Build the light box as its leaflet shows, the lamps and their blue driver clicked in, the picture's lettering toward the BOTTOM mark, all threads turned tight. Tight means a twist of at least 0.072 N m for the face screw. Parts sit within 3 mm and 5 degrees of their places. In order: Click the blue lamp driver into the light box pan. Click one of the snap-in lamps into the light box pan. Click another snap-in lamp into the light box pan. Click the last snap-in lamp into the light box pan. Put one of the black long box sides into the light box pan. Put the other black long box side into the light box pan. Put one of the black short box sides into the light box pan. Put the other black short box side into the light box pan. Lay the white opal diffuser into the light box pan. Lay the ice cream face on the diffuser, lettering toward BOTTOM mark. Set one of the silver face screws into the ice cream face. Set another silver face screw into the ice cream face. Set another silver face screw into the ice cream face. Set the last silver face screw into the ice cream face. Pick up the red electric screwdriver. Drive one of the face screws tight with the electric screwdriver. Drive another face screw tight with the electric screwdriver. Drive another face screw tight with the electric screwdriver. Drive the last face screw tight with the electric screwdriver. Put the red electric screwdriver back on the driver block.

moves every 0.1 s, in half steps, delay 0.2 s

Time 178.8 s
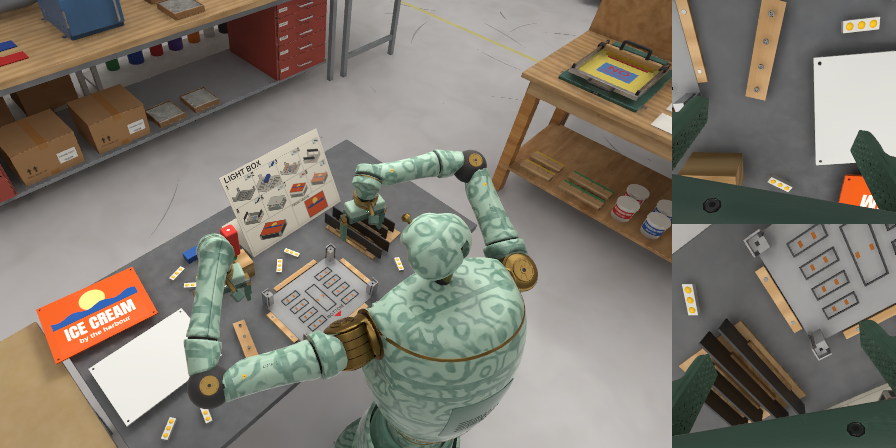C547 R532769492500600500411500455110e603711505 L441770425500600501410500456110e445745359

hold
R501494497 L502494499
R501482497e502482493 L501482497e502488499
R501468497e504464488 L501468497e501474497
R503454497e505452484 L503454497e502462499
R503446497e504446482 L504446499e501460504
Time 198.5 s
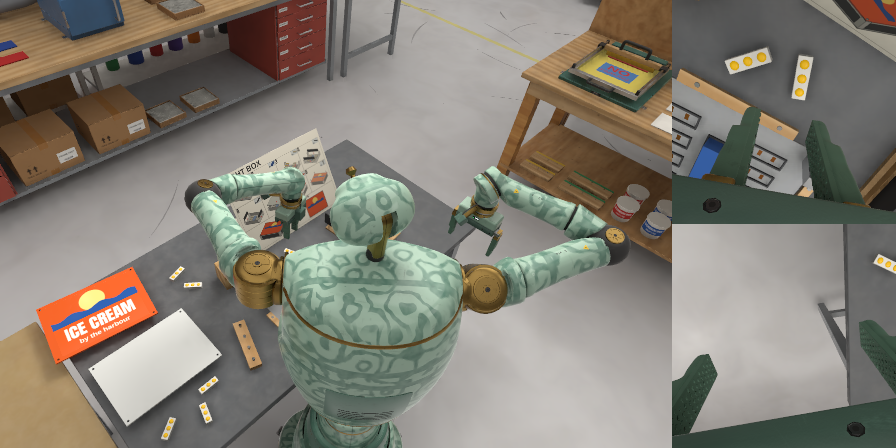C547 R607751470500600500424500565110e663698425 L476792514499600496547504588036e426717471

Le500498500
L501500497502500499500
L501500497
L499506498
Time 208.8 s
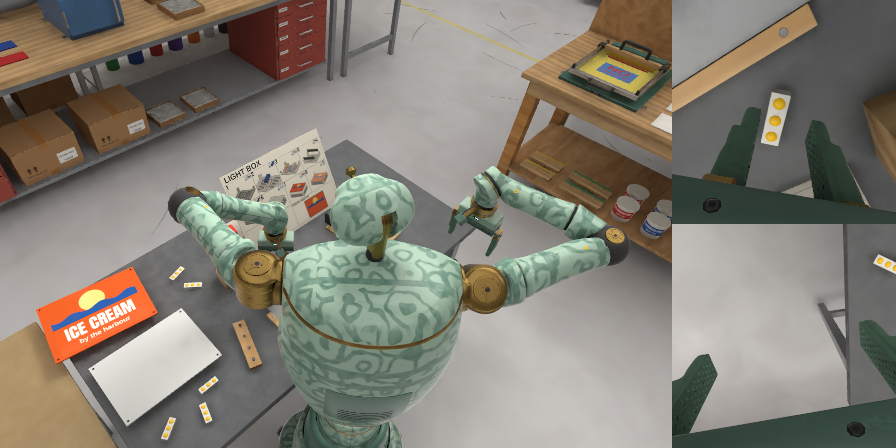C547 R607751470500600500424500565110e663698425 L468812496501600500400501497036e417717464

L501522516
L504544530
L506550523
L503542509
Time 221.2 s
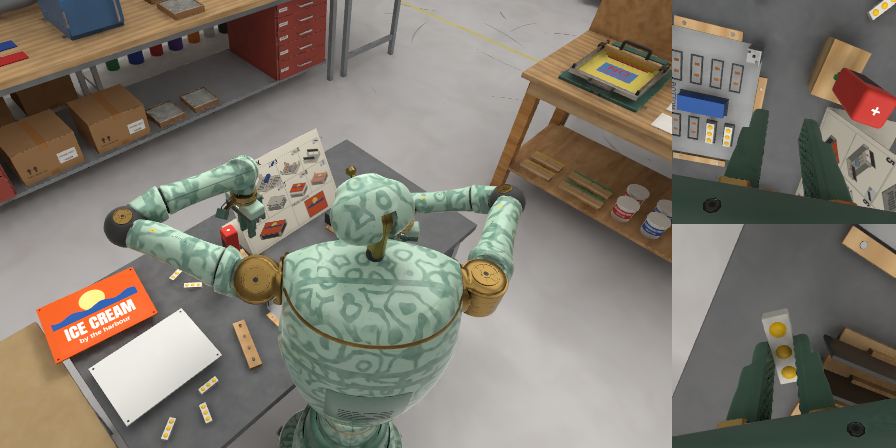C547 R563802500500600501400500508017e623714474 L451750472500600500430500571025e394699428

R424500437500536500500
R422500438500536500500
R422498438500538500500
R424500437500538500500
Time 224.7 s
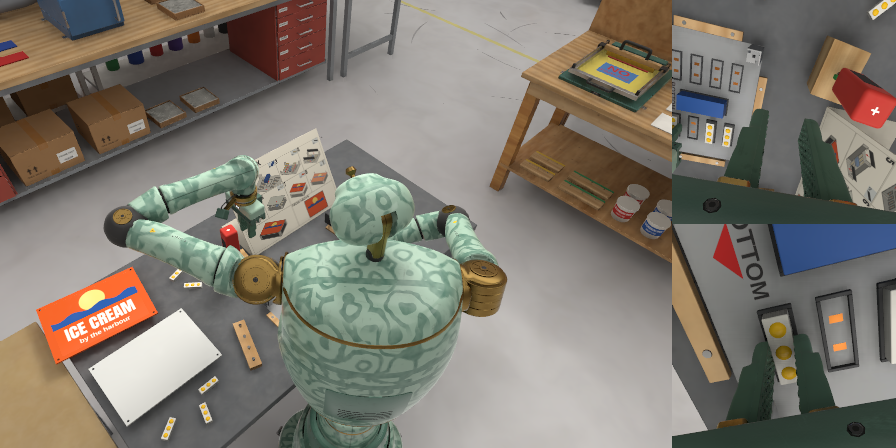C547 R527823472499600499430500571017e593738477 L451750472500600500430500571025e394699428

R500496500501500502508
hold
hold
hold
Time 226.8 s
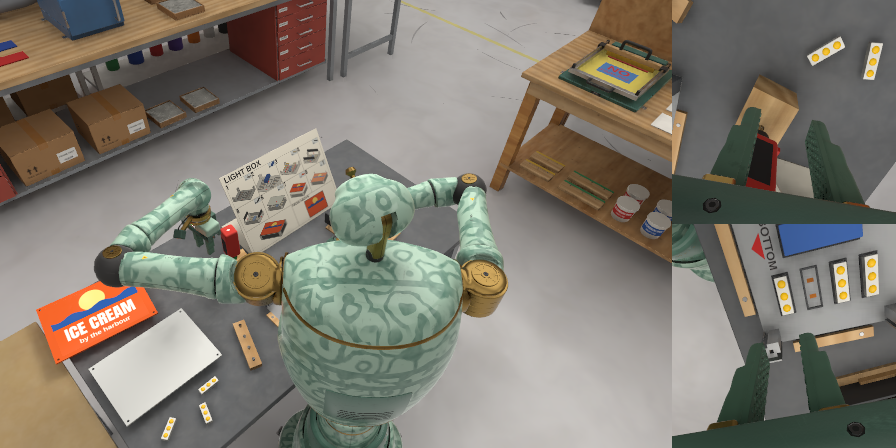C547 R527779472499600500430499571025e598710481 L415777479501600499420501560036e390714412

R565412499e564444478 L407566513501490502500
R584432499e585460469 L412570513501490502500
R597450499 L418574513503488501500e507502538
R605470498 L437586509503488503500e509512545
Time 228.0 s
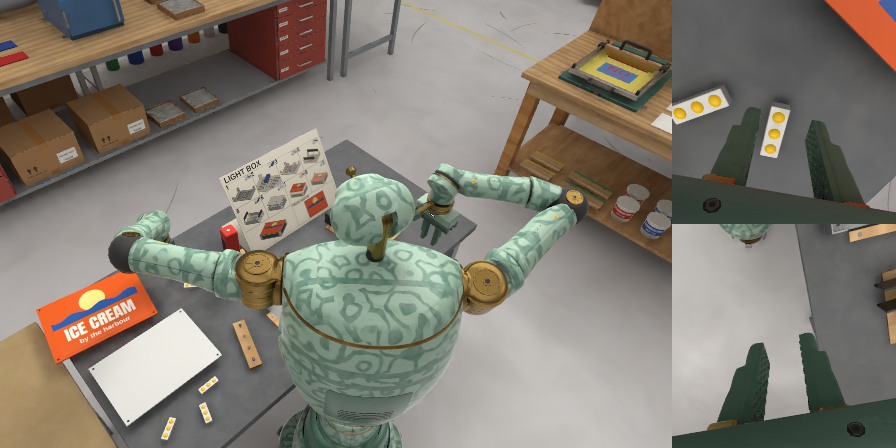C547 R580751471499600500430499571025e650696449 L382813484500600500411500545036e392717425

R604500496
R567500498
R527500499
hold
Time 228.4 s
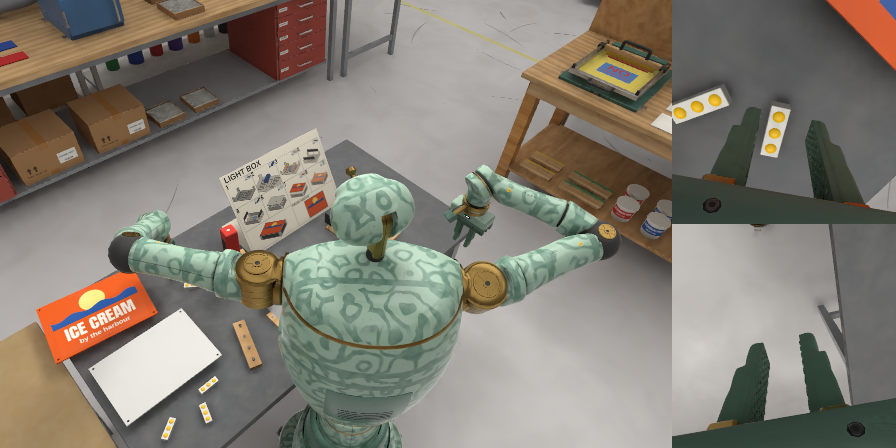C547 R603751471499600500430499571025e662702429 L382813484500600500411500545036e392717425

hold
R499498498
hold
L503500501
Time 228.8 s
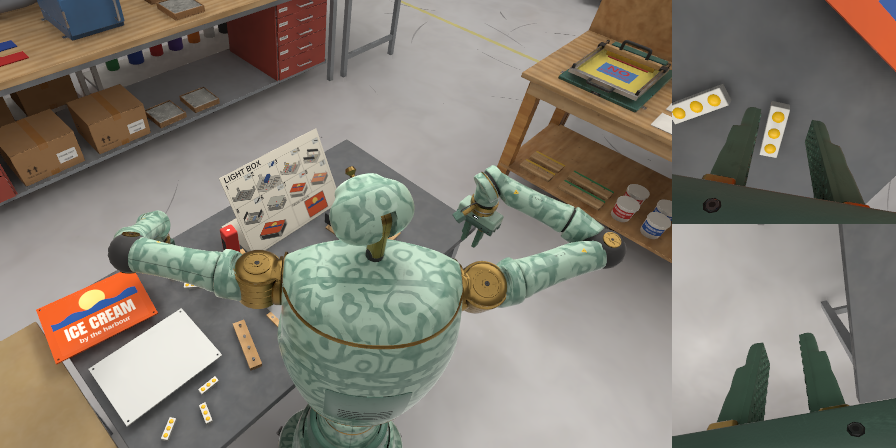C547 R606751471500600500430500571025e663703426 L382813484500600500411500545036e392717425

R500500500 L503500501
hold
hold
L514516523
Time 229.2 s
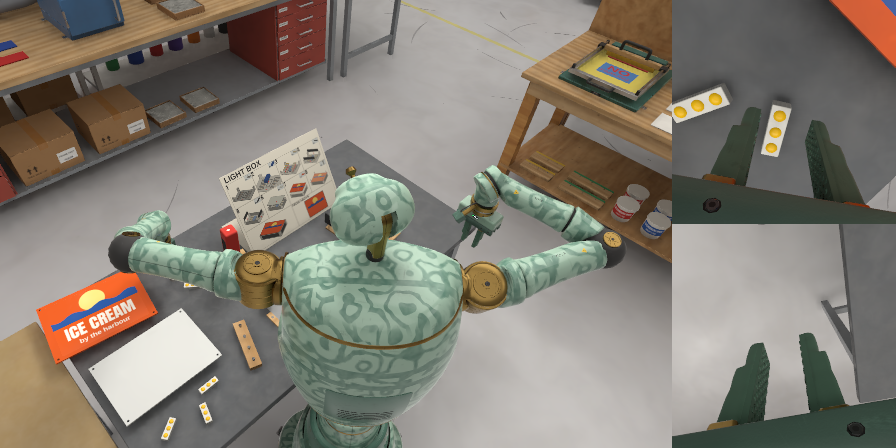C547 R606751471500600500430500571025e663702426 L382813484500600500411500545036e392717425

L524534540499502498500
L520544533
L509542514500502500500
L503528501
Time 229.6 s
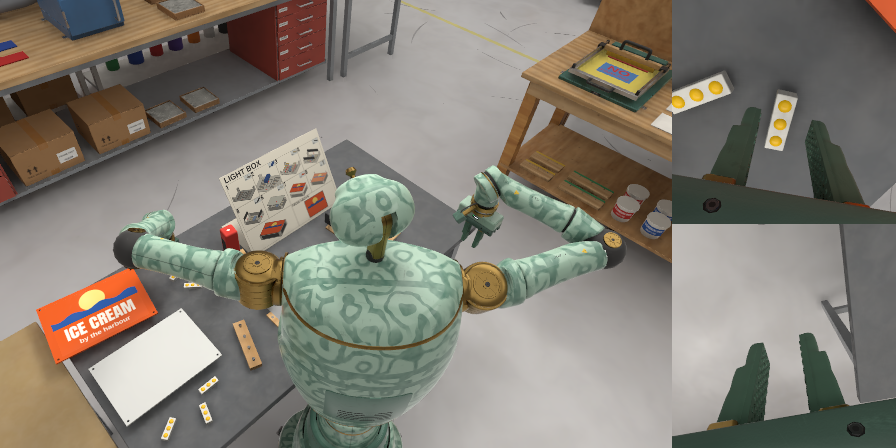C547 R606751470500600500430500571025e663702426 L385816488500600500411500546036e394719431

L499514498
hold
hold
hold
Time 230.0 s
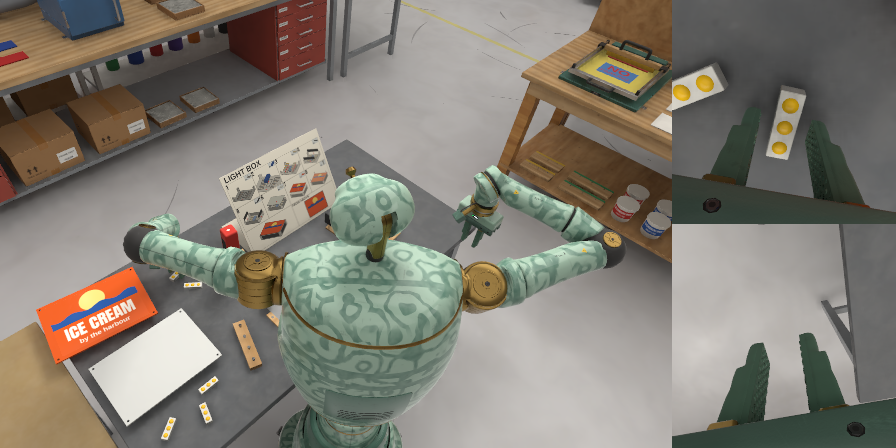C547 R606751470500600500430500571025e663702426 L386823490500600500411501547036e397722435

hold
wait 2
L500500500500500500464
hold
hold
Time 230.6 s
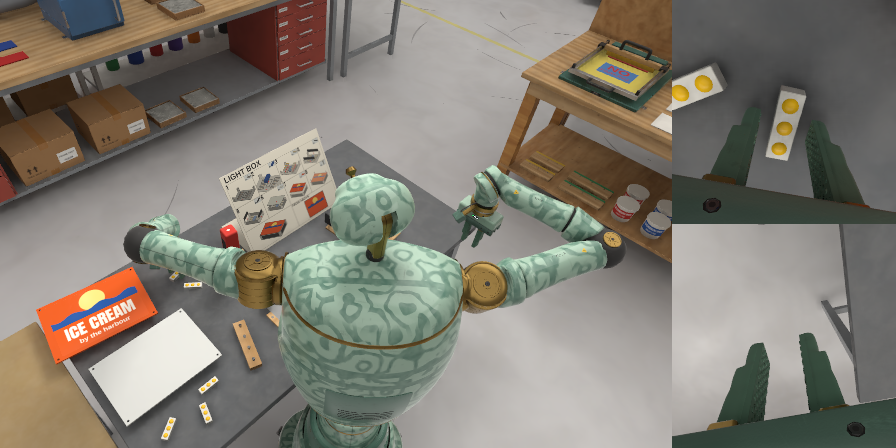C547 R606751471500600500430500571025e663702426 L386823490500600500411500547036e397722435

hold
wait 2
L500454500
L500408500
L502386499500502500500
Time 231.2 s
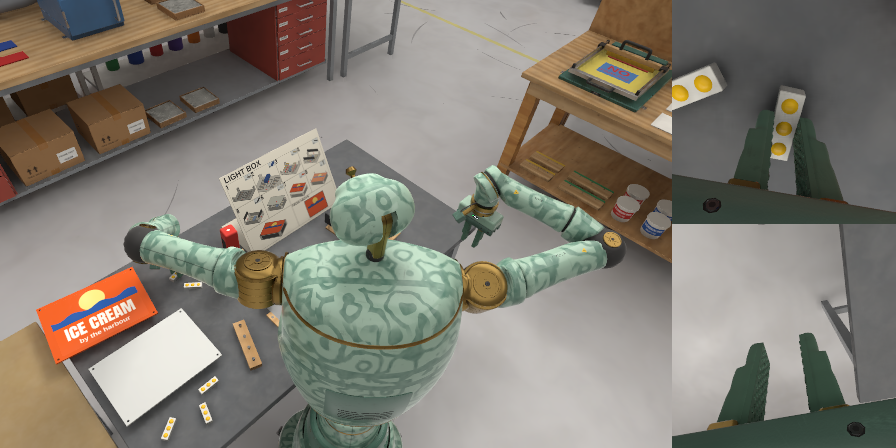C547 R606751471500600500430500571025e663702426 L386823490500600500411500546017e397722436

L502388499500504500500
L501388502
L501388502497504499500
L506388500497504499500
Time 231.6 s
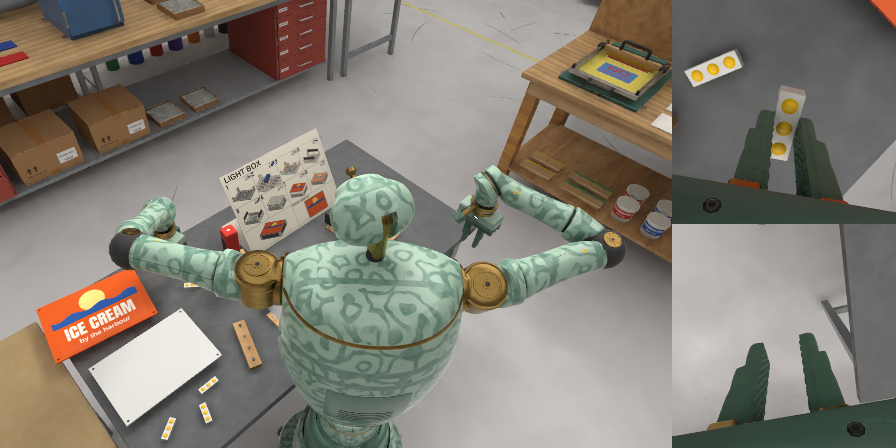C547 R606751470500600500430500571025e663702426 L386802490500600501412500548017e392716425

L516390499498504501500
L535396499498504501500
L554406498500506500500
L575426496499506498500
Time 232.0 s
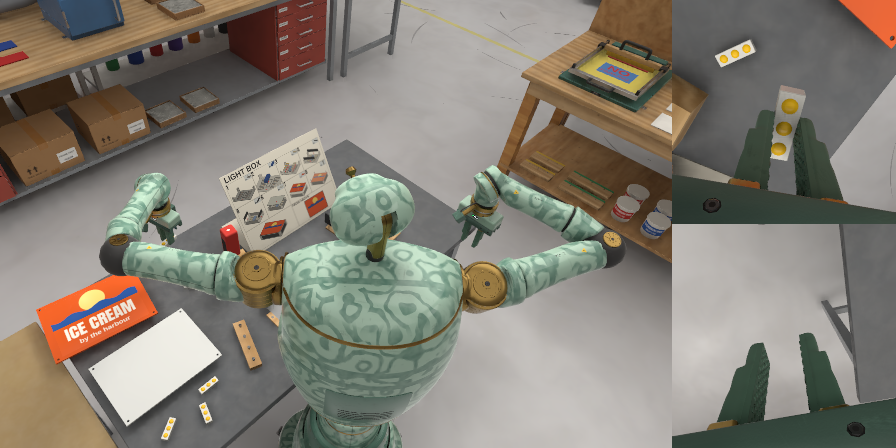C547 R606751470500600500430500571025e663702426 L388776490500600500414499551017e391712418

L593444494497506499500
L606464494497506499500
L609480492
L611490492499504498500
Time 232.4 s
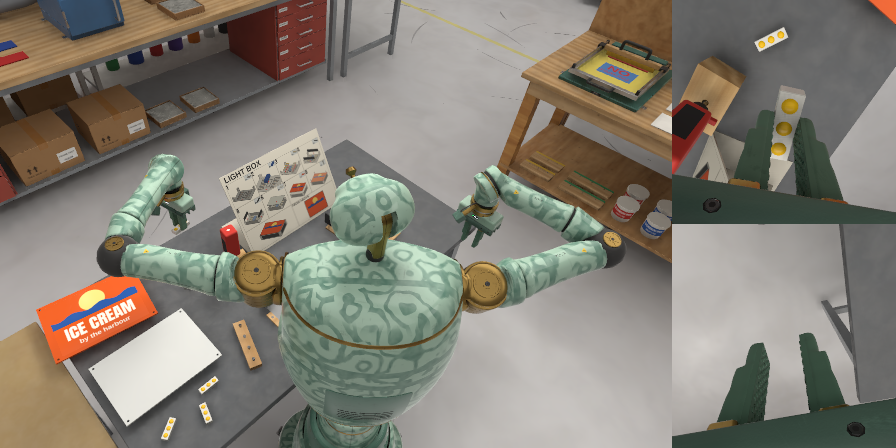C547 R606751470500600500430500571025e663702426 L402763489500600500416500554017e391711417

L611496492499506498500
Re499500498 L613498491e512482542
L615500491499504498500e515476552
L613498491502504499500
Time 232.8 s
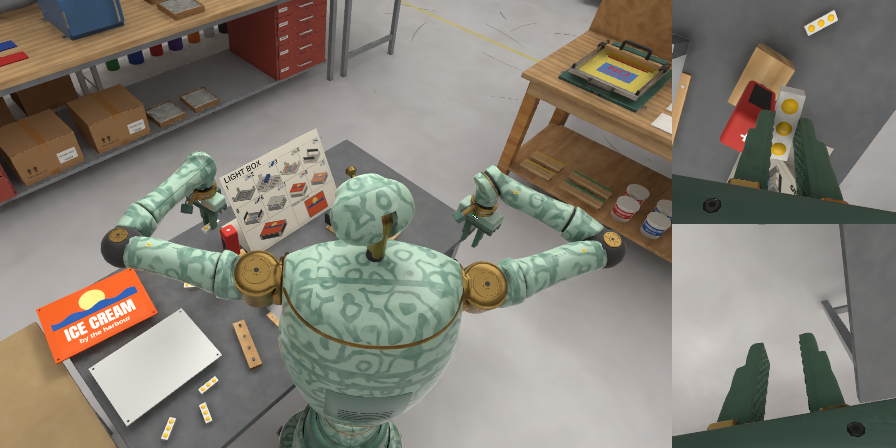C547 R606751470500600500430500571025e663702426 L427760487500600500418500557017e393708426

L613500491501504497500
L613500491499504498500
L615498491499506498500
L615498491
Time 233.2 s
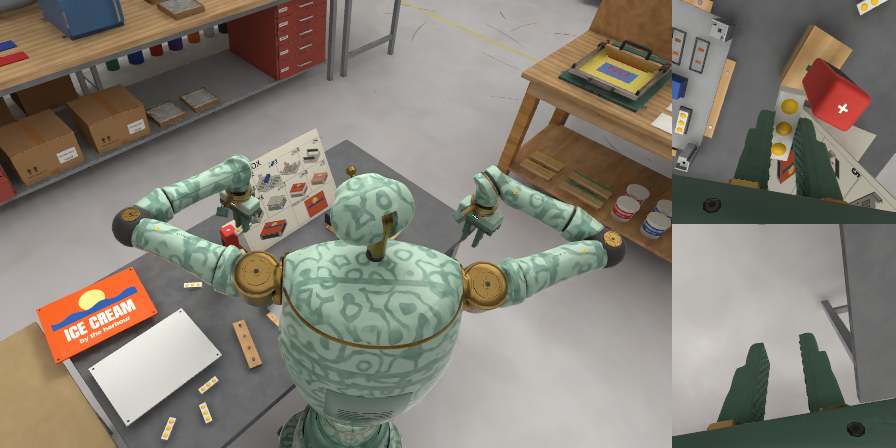C547 R606751470500600500430500571025e663702426 L448760485499600500419499559017e396705435

L615498491499504498500
L613498491499504498500
L615500491501506497500
L614502489
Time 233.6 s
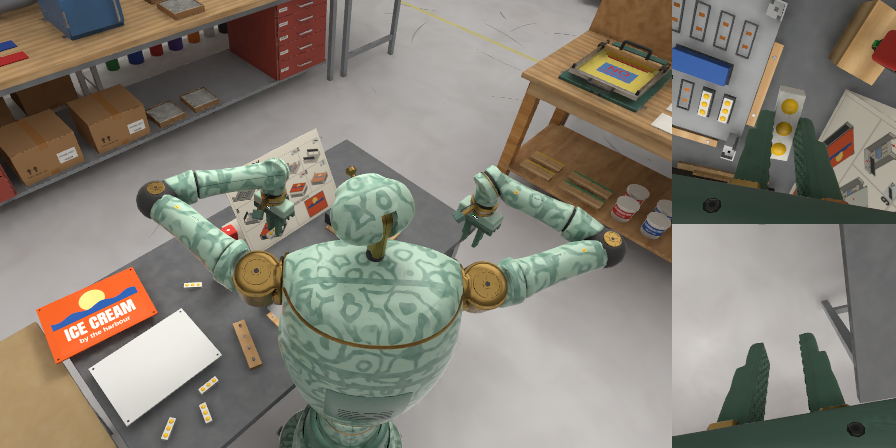C547 R606751471500600500430500571025e663702426 L471760484499600500421499561017e407699452

L613504489499504498500
L611514490499506498500
L609528491501506497500
L596550491501506497500
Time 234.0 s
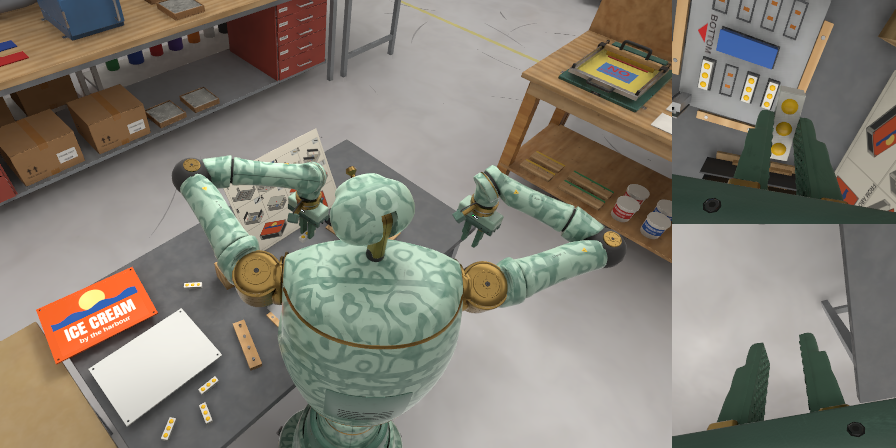C547 R606751471500600500430500571025e663702426 L495761482499600500423499564017e425695468

L582570491501506497500
L559586493501506497500
L538600493
L518608496499504498500
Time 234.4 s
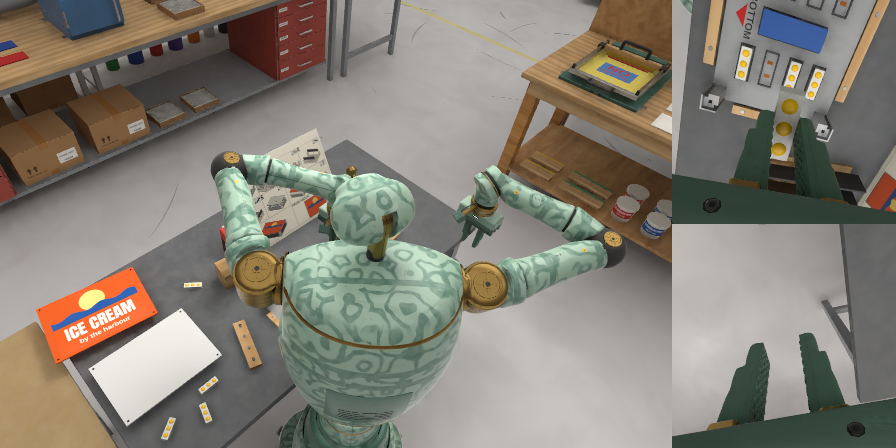C547 R607751471500600500430500571025e663702426 L515771480499600500426499567017e445700479

L505610496499506498500
L501612497
L501606497502504499500
L499598496502504499500
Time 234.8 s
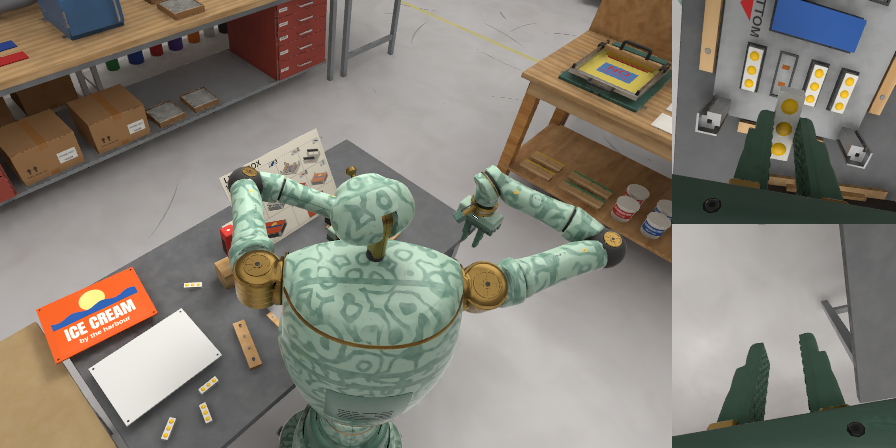C547 R607751471500600500430500571025e663702426 L520793480499600499428500569017e452716481

L499582496
L499548498
L499518498
hold
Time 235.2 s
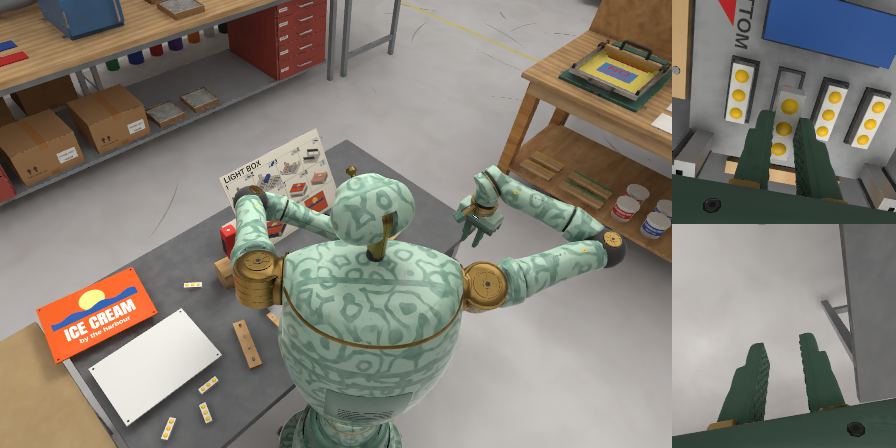C547 R607751471500600500430500571025e663702426 L520813480500600500429500571017e454730480

hold
hold
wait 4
L498516501
L498530501
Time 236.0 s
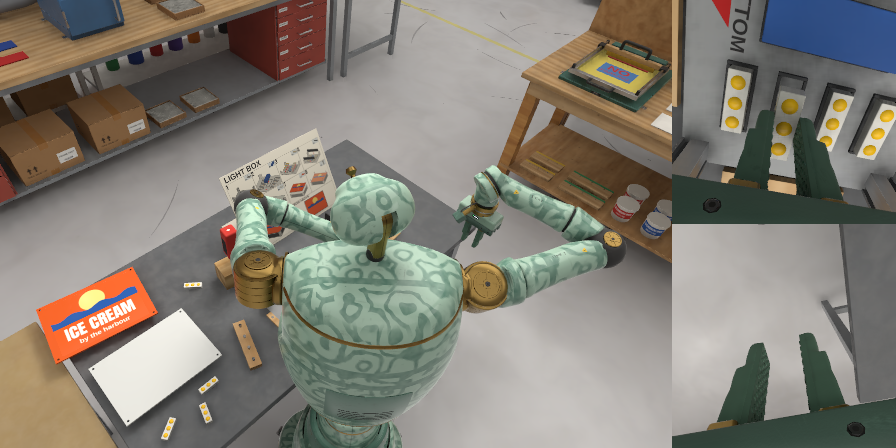C547 R606751471500600500430500571025e663702426 L520815479500600500429500571017e454732479

L500528500
L500516500
L499512498
L499510498
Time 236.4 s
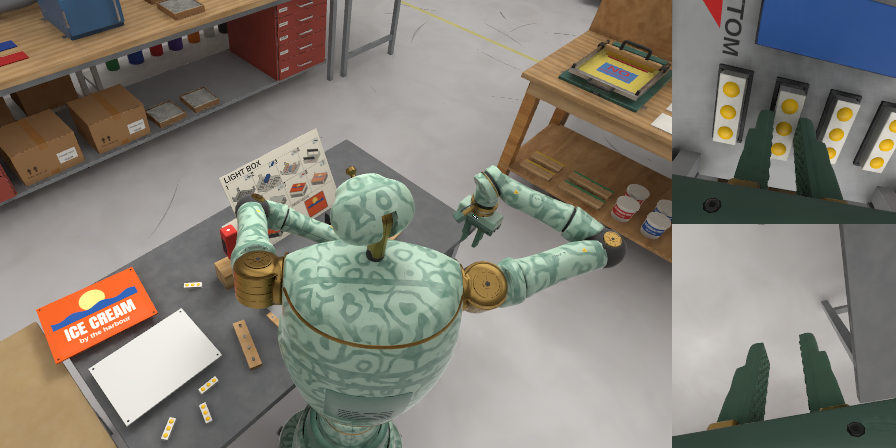C547 R606751471500600500430500571025e663702426 L520821480500600500429500571017e454736478

L500506500
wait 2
L500510500
L500516500
L498520501
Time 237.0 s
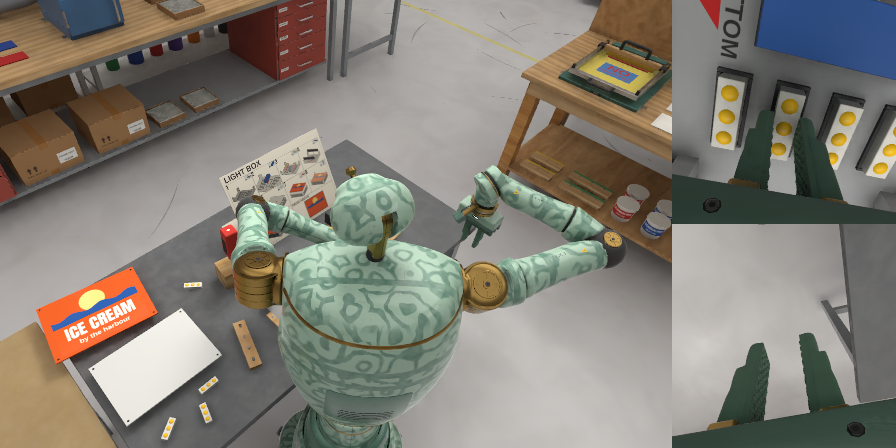C547 R606751470500600500430500571025e663702426 L520822480500600500429500571017e455736478

L499524498
hold
hold
hold
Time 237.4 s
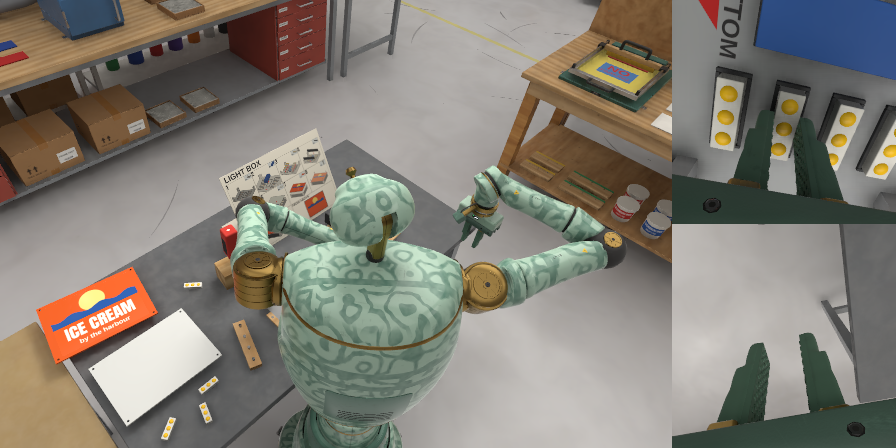C547 R606751470500600500430500571025e663702426 L520822480500600500429500571018e455737478

L499508498
L499498498
L499494498
hold
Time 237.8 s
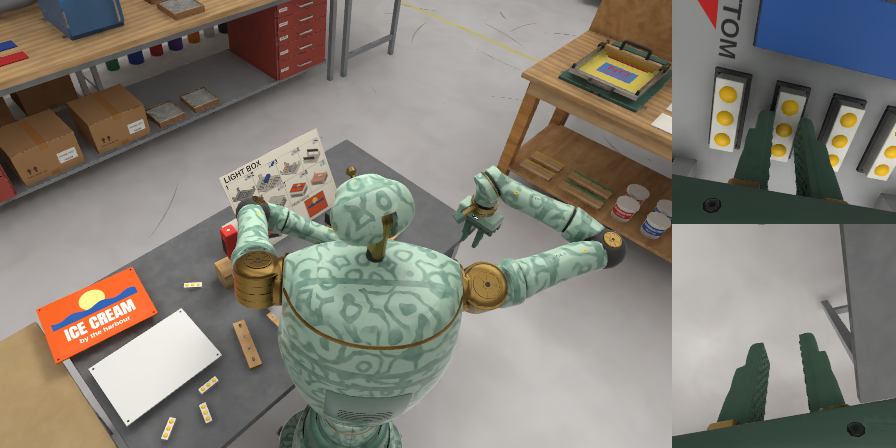C547 R607751470500600500430500571025e663702426 L520822480500600500429500571017e455737478

hold
L500496500500500500510
L500498500500500500508
hold
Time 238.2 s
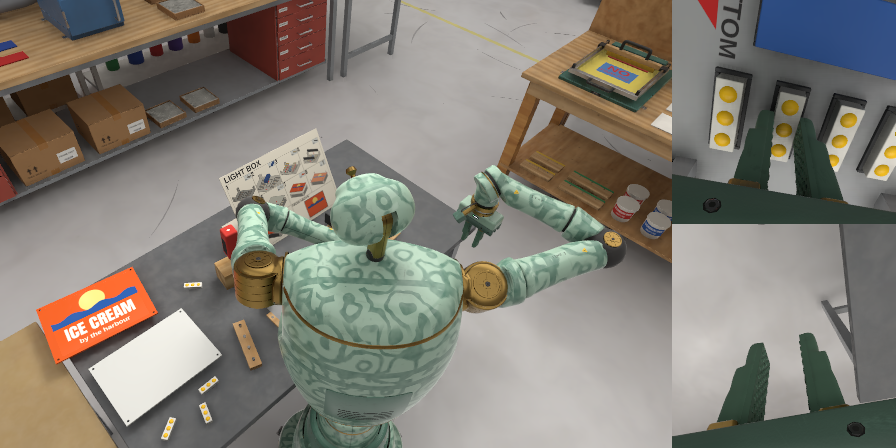C547 R607751471500600500430500571025e663702426 L520822480500600500429500571021e454737478

hold
hold
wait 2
L499454498500502500511
L500406500500504500500
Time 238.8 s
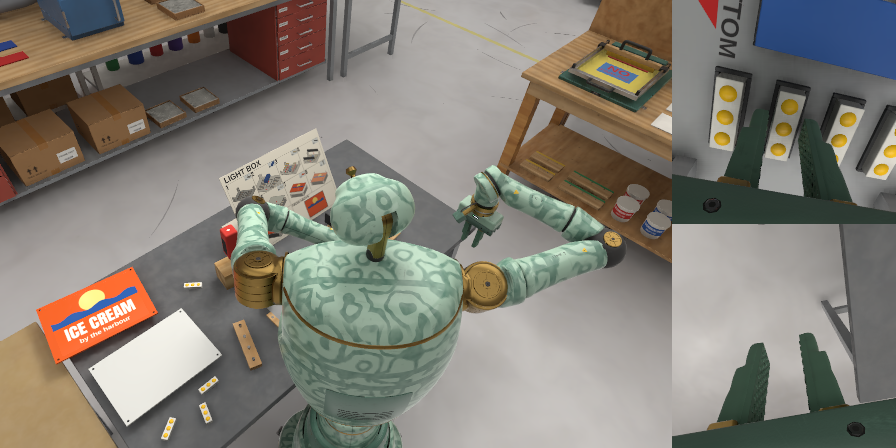C547 R606751471500600500430500571025e663702426 L519822480500600500429500571025e454737478

L501384502500506500500
L500386500498508501500
L500384500498510501500
L498384501498510501500
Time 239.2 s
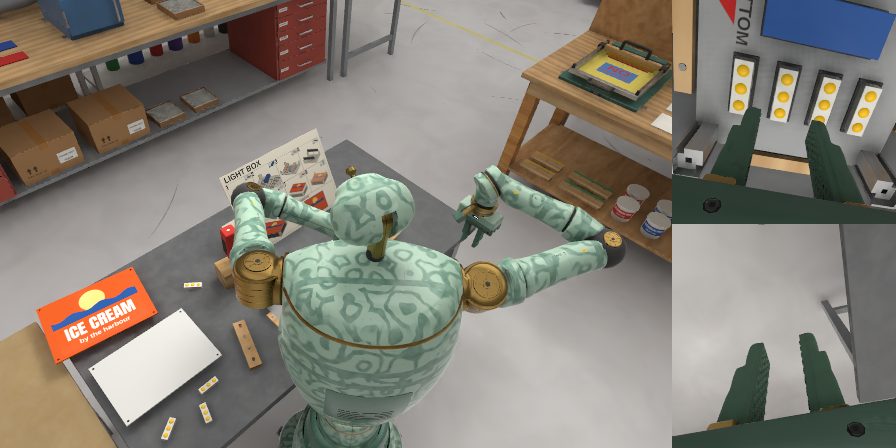C547 R606751470500600500430500571025e663702426 L520804480500600501432500573036e452726480

L489388499499510503500
L478390499499512503500
L460398499498514501500
L436408498500514500500
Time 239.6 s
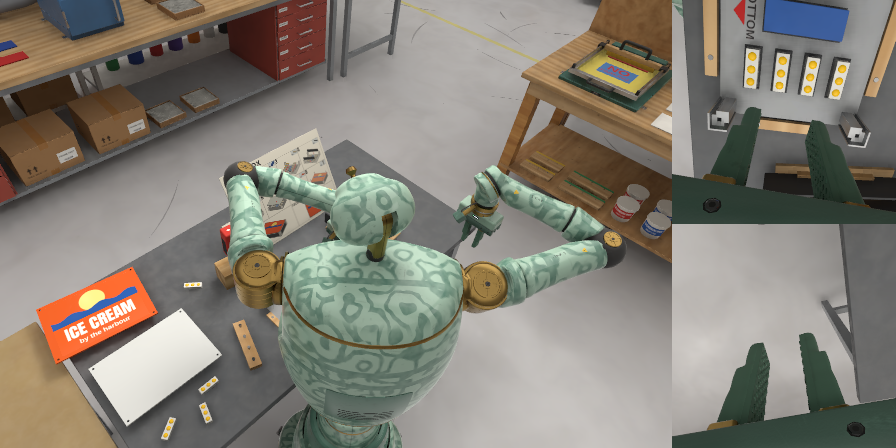C547 R607751471500600500430500571025e663702426 L518780480500600500438500578036e449709481

L415430497500514500500
L400450498498512501500
L389472497498512501500
L385486497499512503500
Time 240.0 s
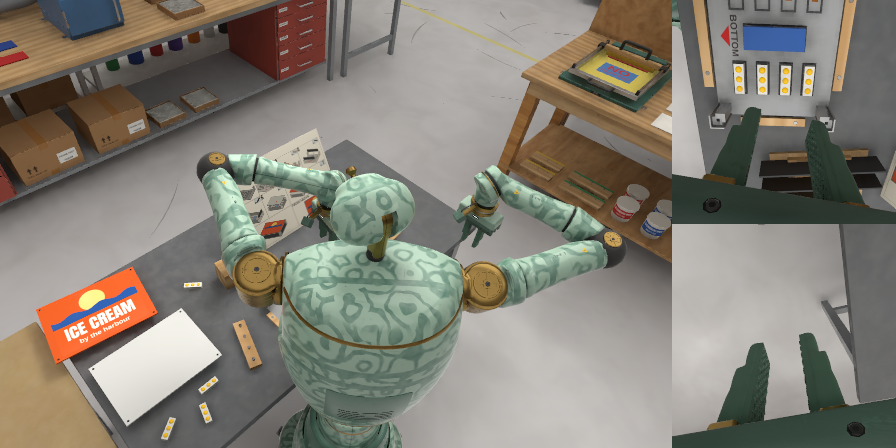C547 R607751471500600500430500571025e663702426 L504763479501600501446500584036e435697474

L384494495499510503500
L384498495499510503500
L384500495499510503500
L382500496499510503500
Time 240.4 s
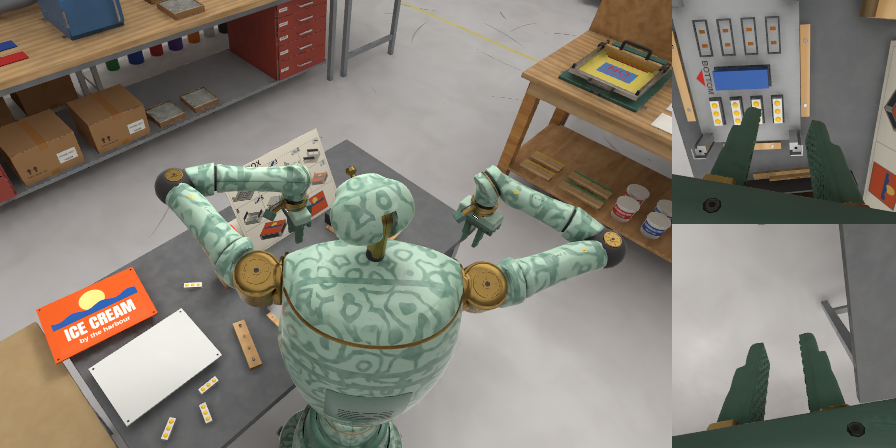C547 R606751471500600500430500571025e663702426 L480760479501600500453500588036e414698460

L384500495499510503500
L382500496499510503500
L384500495501510502500
L385500497501510502500
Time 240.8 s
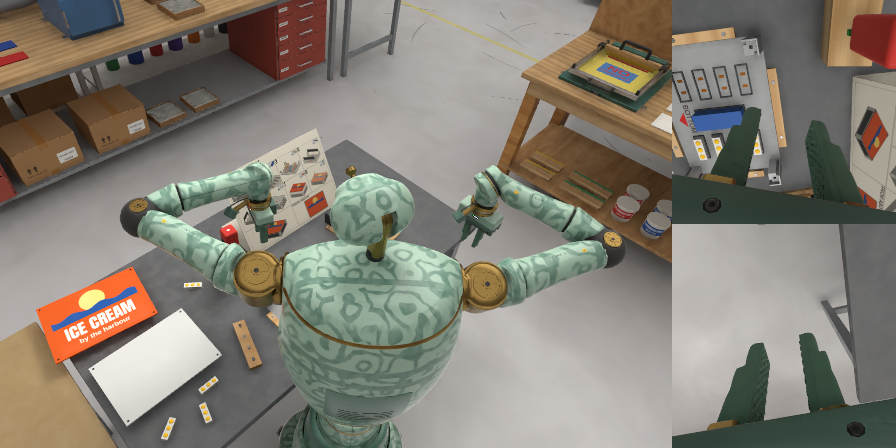C547 R606751471500600500430500571025e663702426 L456760478501600500459500591036e398704440

L383500497499510503500
L385500497499510503500
L384504495499510503500
L384510495499510503500
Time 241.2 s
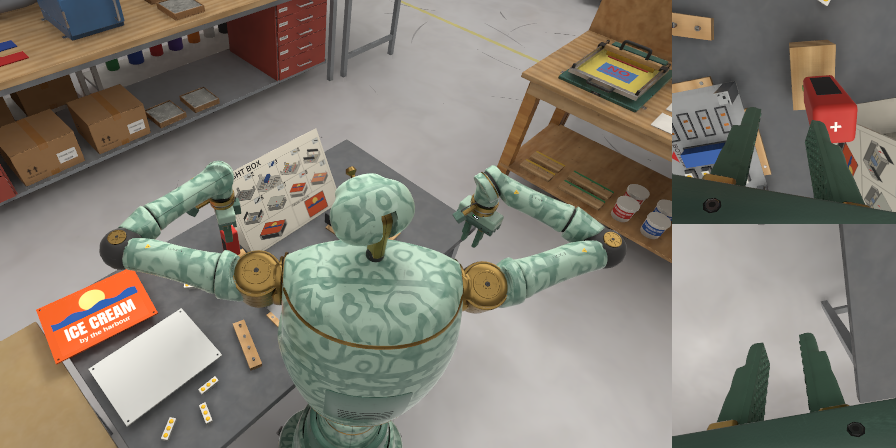C547 R606751471500600500430500571025e663702426 L429760478501600500467500594036e391711417

L389524496500512500500
L394542494501512502500
L410566495501512502500
L427584495501514502500
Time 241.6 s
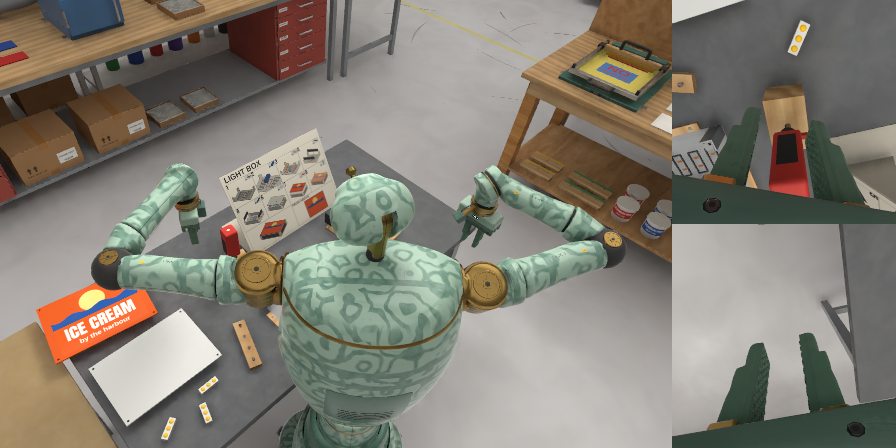C547 R606751470500600500430500571025e663702426 L409764478501600500474500597036e390713409

L450598496501514502500
L470606498501512502500
L484612497501512502500
L493614498501512502500
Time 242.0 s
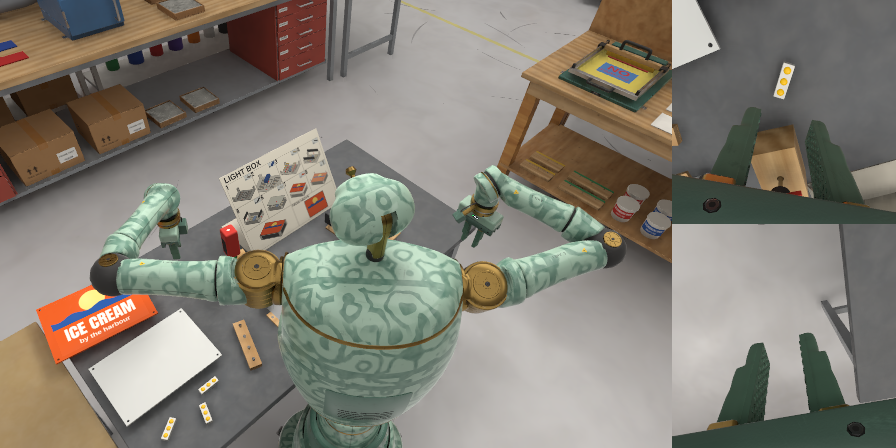C547 R606751470500600500430500571025e663702426 L395785478501600499484501599036e390714408

L499614496503512501500
L499604496503510501500
L499568496
hold
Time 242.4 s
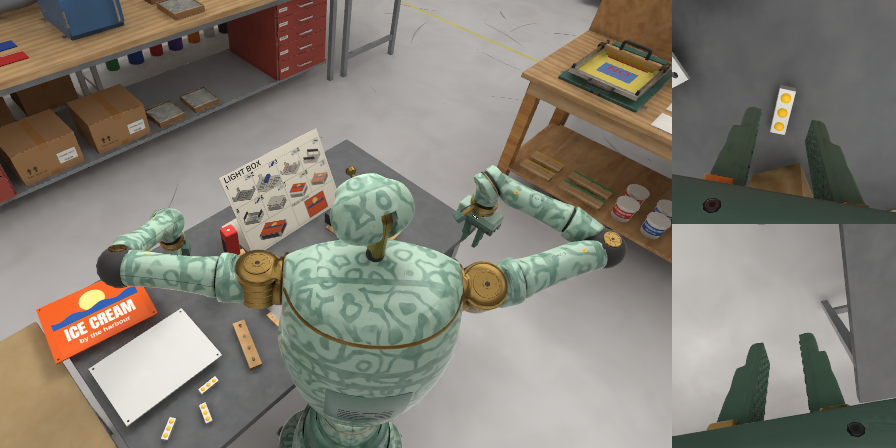C547 R606751471500600500430500571025e663702426 L395806477500600499491501600036e390716413

hold
hold
L521522506500496500500
L540544512500494500500
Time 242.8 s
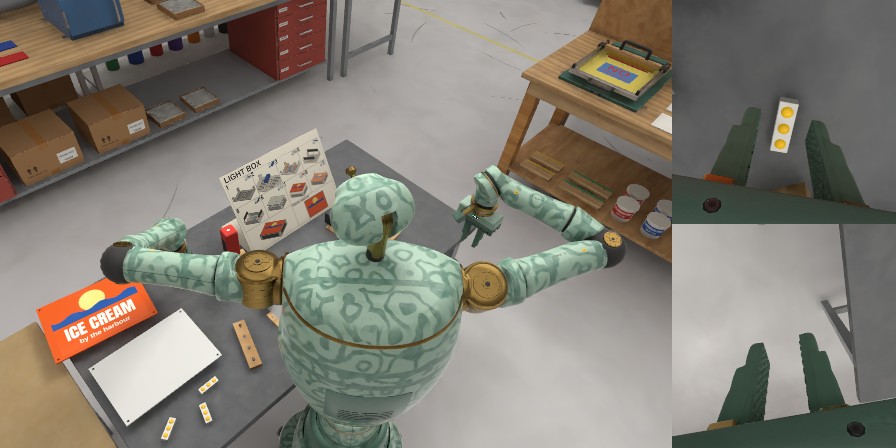C547 R606751470500600500430500571025e663702426 L394812477500600500492500600036e391717417

L535552509
L515546501500498500500
L504530499
L500514500
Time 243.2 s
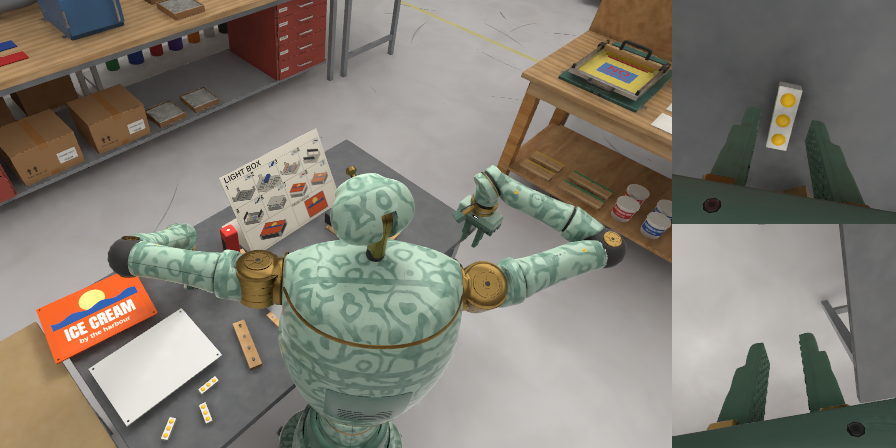C547 R607751471500600500430500571025e663702426 L400820479500600500489500599036e392719423

hold
hold
hold
hold
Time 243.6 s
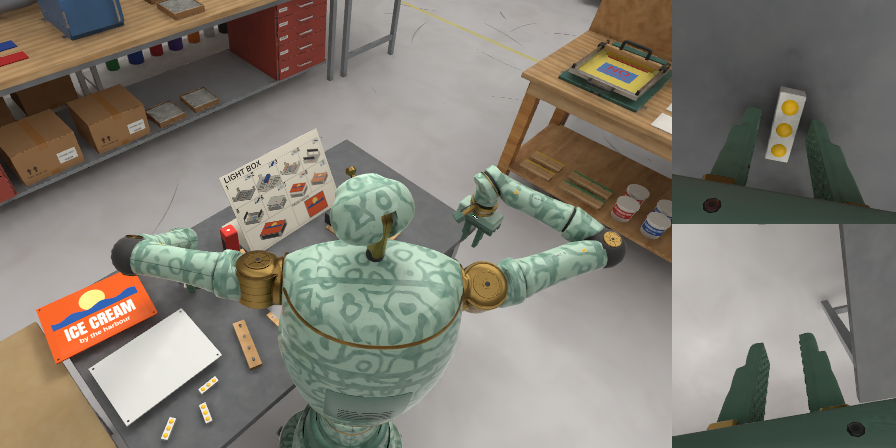C547 R606751471500600500430500571025e663702426 L401823479500600500489500599036e393721425

L499498498500500500464
hold
L500500500
hold
hold
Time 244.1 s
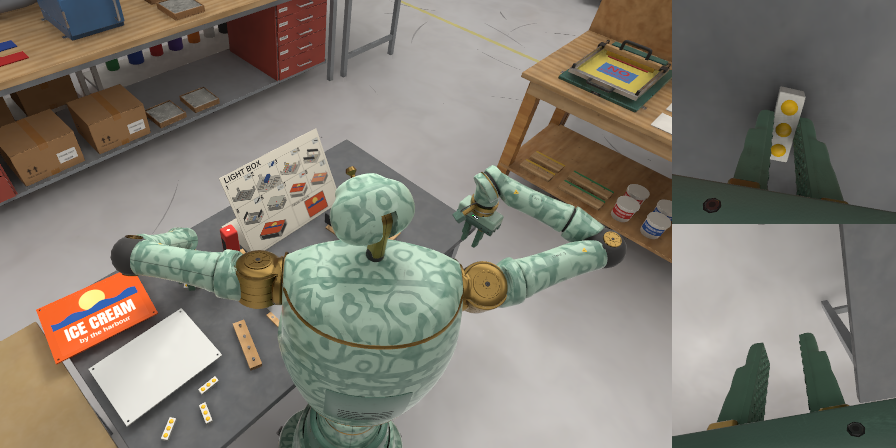C547 R606751471500600500430500571025e663702426 L400823479500600500489500599017e393721425

hold
L500458500
L500416500
L500394500
L500402500
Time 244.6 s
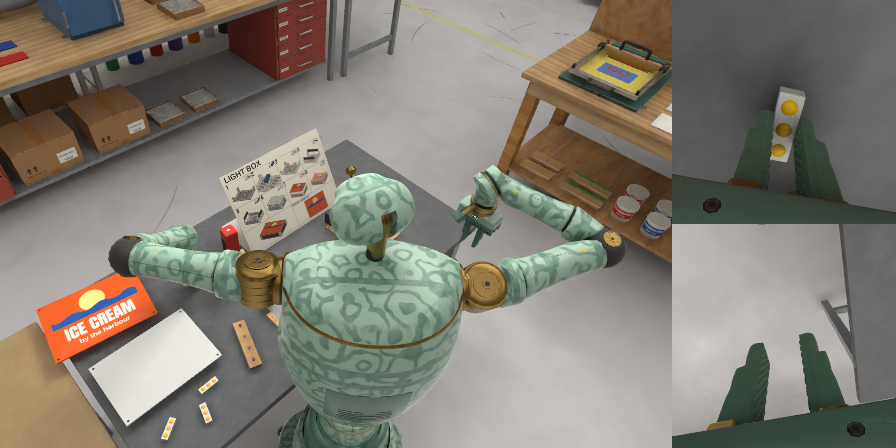C547 R606751471500600500430500571025e663702426 L400817479500600500489500599017e392720424

L500438500
hold
L500498500
hold
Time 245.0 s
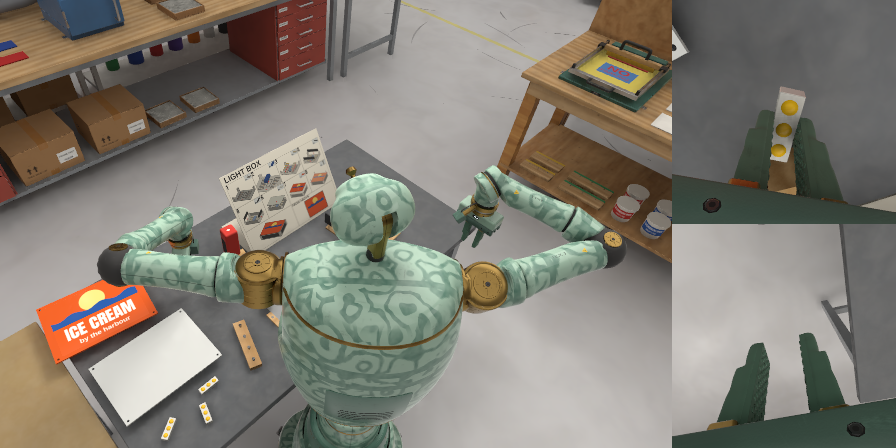C547 R607751470500600500430500571025e663702426 L401801479500600500489500599017e390716414

hold
B499499505
B498497516
L499498498 B497494528
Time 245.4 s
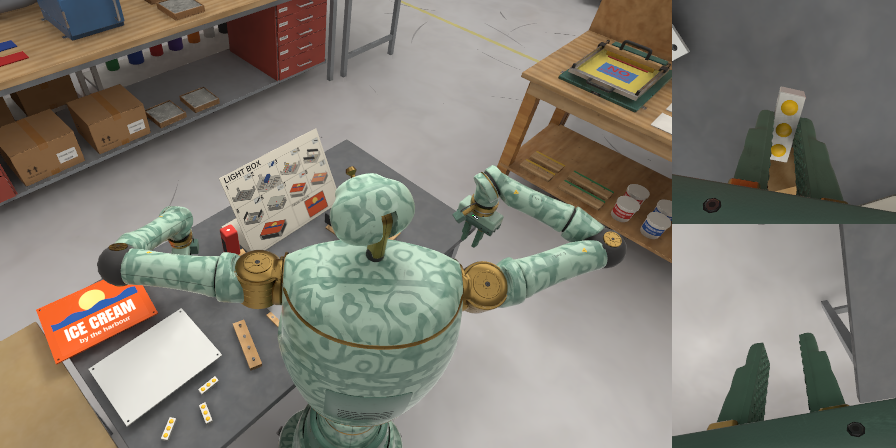C547 R606751471500600500430500571025e663702426 L400802479500600500489500599017e390716415

B495491539
B493488549
B493486558
B492484566
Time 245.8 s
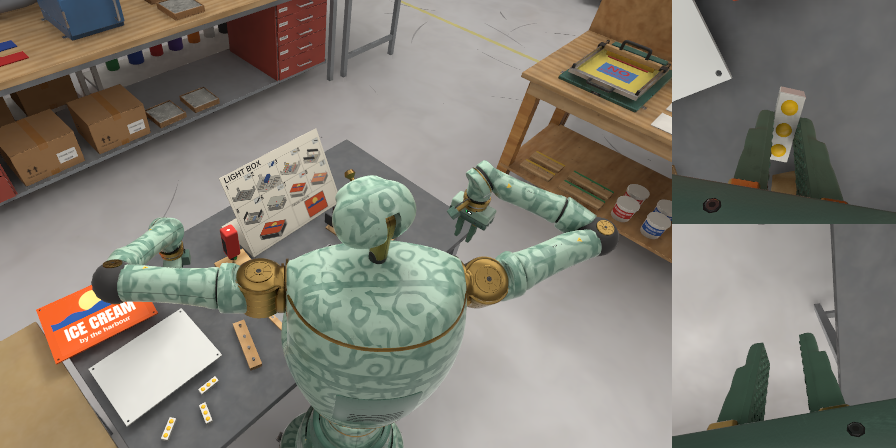C547 R602751476500600500423500564025e662702435 L396801465500600500480500598017e391716403

B491483572
B491482578
B491481579
B490481580
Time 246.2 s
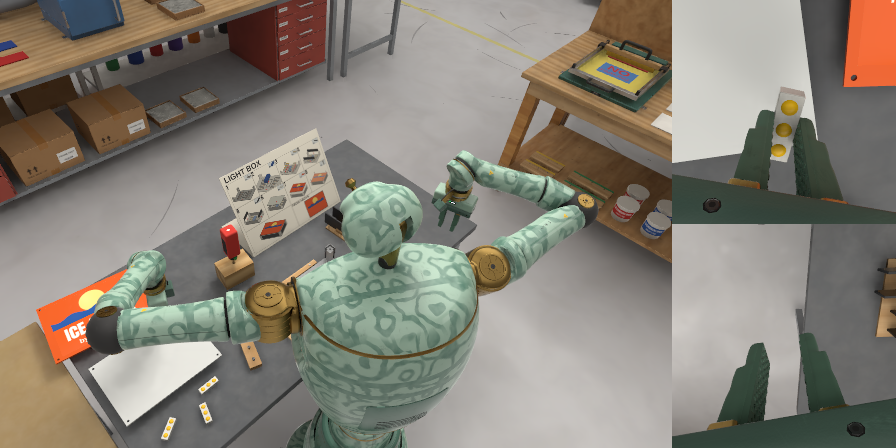C547 R590751485500600500412500548025e659702456 L391801434500600500461500592017e398716373

B490481579
B490482578
B491483573
B492484565
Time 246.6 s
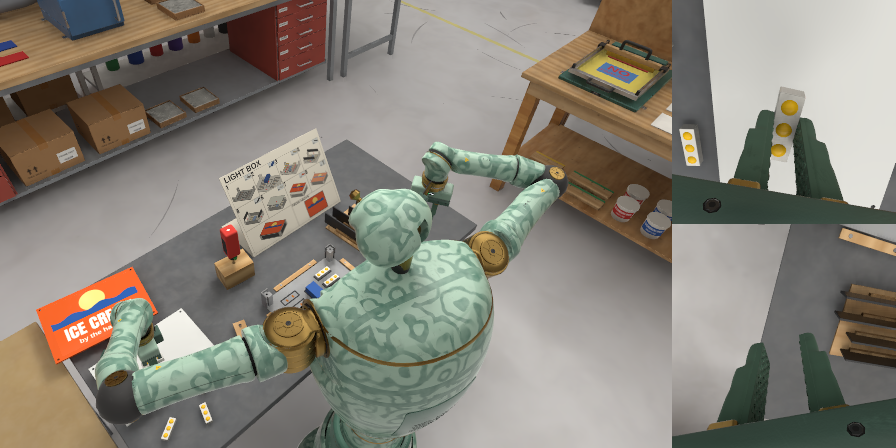C547 R575751493500600500403500526025e648702481 L393801397500600500441500580017e414716340

B493486558
B494489550
B495491540
B496493528
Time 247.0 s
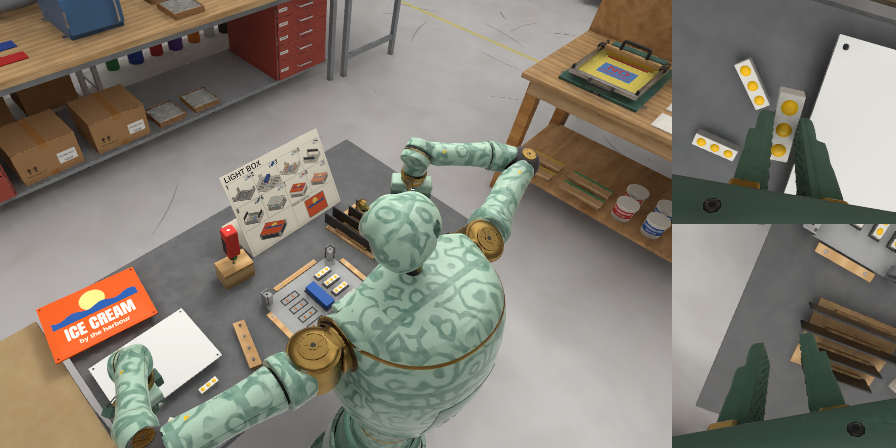C547 R562751497500600500400500507025e635702500 L401801368500600500427500568017e434716315

B498496516
hold
hold
hold
